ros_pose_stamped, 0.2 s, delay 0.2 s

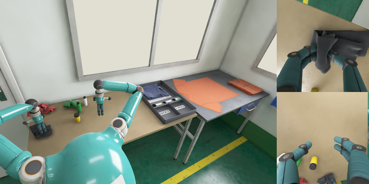R 370 -241 952, -1 0 -100, -89 46 1, 59, tips 0 -39 145, 12 37 147, -12 38 147. L 530 154 838, -8 0 -100, 99 10 -8, 21, tips 0 18 146, 12 -20 147, -12 -20 146. Base. Camera -448 132 1727, 62 -56 -55, -63 -77 8
right_pose: {position: {x: 0.3704, y: -0.2411, z: 0.9523}, orientation: {x: 0.517, y: -0.856, z: -0.003, w: 0.002}}
right_gripper: {position: 0.0594}
right_thumb: {thumb_x: 0.0000, thumb_y: -0.0387, thumb_z: 0.1452}
right_index: {index_x: 0.0115, index_y: 0.0375, index_z: 0.1469}
right_middle: {middle_x: -0.0115, middle_y: 0.0381, middle_z: 0.1469}
left_pose: {position: {x: 0.5300, y: 0.1543, z: 0.8383}, orientation: {x: -0.671, y: -0.741, z: 0.027, w: 0.027}}
left_gripper: {position: 0.0213}
left_thumb: {thumb_x: 0.0000, thumb_y: 0.0184, thumb_z: 0.1459}
left_index: {index_x: 0.0115, index_y: -0.0200, index_z: 0.1467}
left_middle: {middle_x: -0.0115, middle_y: -0.0200, middle_z: 0.1464}
base: {forward: 0.0000, left: 0.0000, turn_left: 0.000}

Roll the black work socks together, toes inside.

right_pose: {position: {x: 0.3704, y: -0.2412, z: 0.9522}, orientation: {x: 0.517, y: -0.856, z: -0.003, w: 0.002}}
right_gripper: {position: 0.0600}
right_thumb: {thumb_x: 0.0000, thumb_y: -0.0390, thumb_z: 0.1453}
right_index: {index_x: 0.0115, index_y: 0.0378, index_z: 0.1469}
right_middle: {middle_x: -0.0115, middle_y: 0.0384, middle_z: 0.1469}
left_pose: {position: {x: 0.5235, y: 0.1537, z: 0.8428}, orientation: {x: -0.664, y: -0.734, z: 0.104, w: 0.097}}
left_gripper: {position: 0.0205}
left_thumb: {thumb_x: 0.0000, thumb_y: 0.0178, thumb_z: 0.1458}
left_index: {index_x: 0.0115, index_y: -0.0202, index_z: 0.1467}
left_middle: {middle_x: -0.0115, middle_y: -0.0193, middle_z: 0.1463}
base: {forward: 0.0001, left: 0.0000, turn_left: 0.000}
